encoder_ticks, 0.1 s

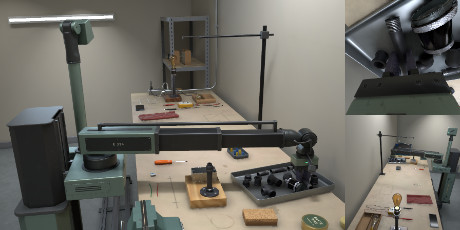R joints 9 234 227 0 -90 83, 900 -136 31, 0 0 -100, -100 3 0, 20. Torso joints 644. Base. Camera 238 -1284 705, 10 95 -30, 99 -11 -3
2152,234,227,2049,1023,2990,20,644,0,0,2048

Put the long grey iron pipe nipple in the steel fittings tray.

2152,234,227,2050,1023,2990,0,632,0,0,2048
